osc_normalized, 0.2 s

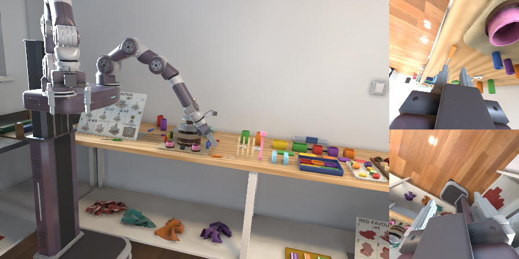R 277 -409 1136, 0 0 -100, -71 -70 0, 94. L 630 271 878, 55 21 -81, -35 94 0, 30. Base. Camera 896 -1207 1337, -24 94 -25, 96 26 6

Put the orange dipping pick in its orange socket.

[0.000, 0.000, 0.000, 0.000, 0.000, 0.000, -1.00, 0.084, -0.021, -0.069, 0.017, -0.021, -0.136, 0.36, 0.000, 0.000, 0.000]
